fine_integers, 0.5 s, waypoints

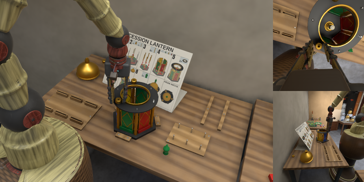R 409 -46 196, 0 -1 -100, 50 -86 1, 36. Base. Camera -234 -559 929, 64 42 -65, 58 -81 4
40907,-4605,19621,30250,8198,-96,3607,0,0,0

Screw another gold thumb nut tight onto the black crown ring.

40977,-4647,19653,27416,15171,-100,12,-2,9,0
